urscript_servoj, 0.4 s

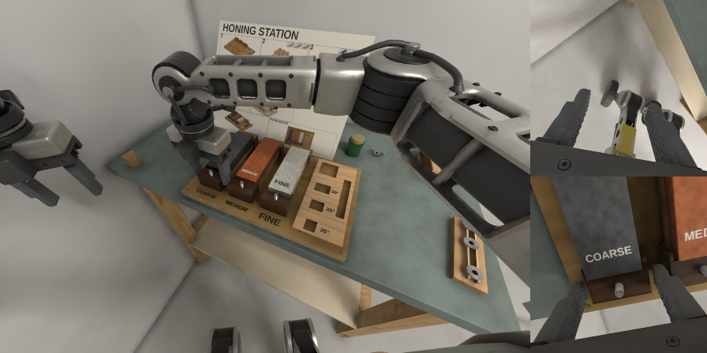R joints 91 -3 -92 74 -88 89 -74, 429 90 55, 0 -1 -100, -49 -87 1, 68. L joints 124 74 -116 123 -79 91 -119, 350 309 112, 0 0 -100, 26 -97 0, 58. Torso joints 392. Base. Head -5 48. Camera 119 -7 383, 66 -6 -75, -9 -100 0
servoj([1.5933, -0.0590, -1.6066, 1.2897, -1.5401, 1.5501, -1.2836]) # right
rq_move(98) # right
servoj([2.1611, 1.2962, -2.0295, 2.1391, -1.3837, 1.5808, -2.0732]) # left
rq_move(121) # left
set_torso([0.392])
set_base([0.000, 0.000, 0.0000])
set_head([-0.0867, 0.8427])

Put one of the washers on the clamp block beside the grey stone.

servoj([1.6578, 0.1953, -1.5511, 1.6310, -1.4859, 1.6058, -1.1746]) # right
rq_move(112) # right
set_base([0.000, 0.000, -0.0001])
